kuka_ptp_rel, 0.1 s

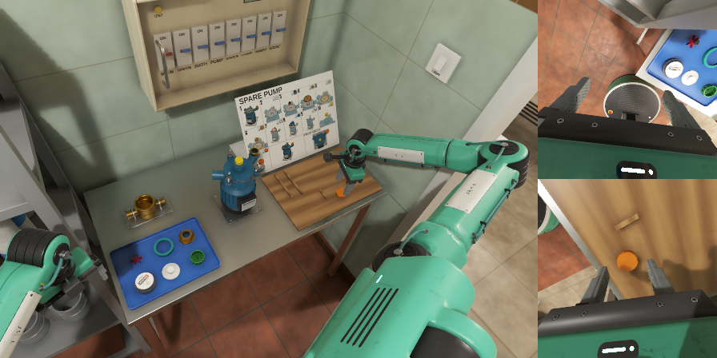R joints 53 103 -79 105 -89 63 129, 355 -653 68, 1 0 -100, 80 -60 1, 58. L joints 86 36 -82 96 -93 96 -120, 608 155 205, 0 0 -100, 0 -100 0, 110. Torso joints 635. Base. Camera 155 158 996, 34 -54 -77, -78 -62 9

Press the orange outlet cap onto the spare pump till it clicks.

R: PTP_REL {A1 -0.15, A2 -0.06, A3 -0.20, A4 -0.09, A5 -0.05, A6 -0.35, A7 -0.03}
L: PTP_REL {A1 0.01, A2 0.03, A3 0.01, A4 0.05, A5 0.01, A6 0.00, A7 0.02}
